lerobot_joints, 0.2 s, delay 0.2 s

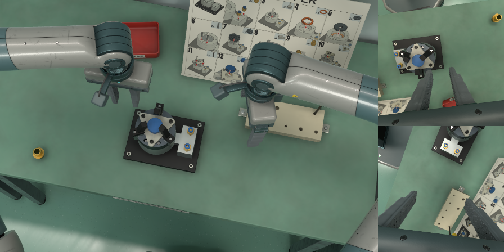R joints 101 35 -88 115 -78 94 -22, 523 -134 237, -1 0 -100, 98 21 -1, 105. L joints 114 34 -109 113 106 -79 71, 540 147 214, -1 1 -100, 5 100 1, 36. Torso joints 679. Base. Camera 119 -40 1328, 32 3 -95, 13 -99 1
{"right_j1.pos": 101.1, "right_j2.pos": 35.3, "right_j3.pos": -87.5, "right_j4.pos": 115.1, "right_j5.pos": -77.9, "right_j6.pos": 94.0, "right_j7.pos": -21.8, "right_grip.pos": 82, "left_j1.pos": 113.9, "left_j2.pos": 34.2, "left_j3.pos": -108.9, "left_j4.pos": 113.1, "left_j5.pos": 106.4, "left_j6.pos": -78.6, "left_j7.pos": 70.9, "left_grip.pos": 28, "t1.pos": 679.4, "forward.pos": 0.0, "left.pos": 0.0, "turn_left.pos": 0.0}

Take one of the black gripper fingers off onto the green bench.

{"right_j1.pos": 100.2, "right_j2.pos": 42.2, "right_j3.pos": -91.1, "right_j4.pos": 110.0, "right_j5.pos": -81.0, "right_j6.pos": 92.8, "right_j7.pos": 6.2, "right_grip.pos": 82, "left_j1.pos": 109.5, "left_j2.pos": 25.9, "left_j3.pos": -109.1, "left_j4.pos": 107.8, "left_j5.pos": 103.9, "left_j6.pos": -75.3, "left_j7.pos": 73.3, "left_grip.pos": 28, "t1.pos": 679.1, "forward.pos": -0.1, "left.pos": 0.0, "turn_left.pos": 0.0}
